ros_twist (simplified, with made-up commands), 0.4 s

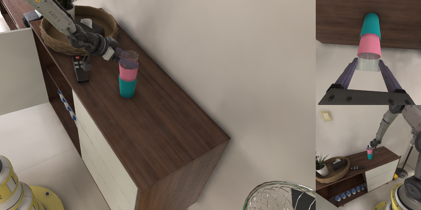R 573 -28 464, 79 -4 -61, 5 100 0, 63. Camera 132 -703 1089, 47 51 -72, 81 -57 13

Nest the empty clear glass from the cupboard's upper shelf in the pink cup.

twist: {linear: {x: 0.000, y: 0.000, z: 0.000}, angular: {x: 0.00, y: 0.00, z: 0.00}}
gripper: {position: 0.080}
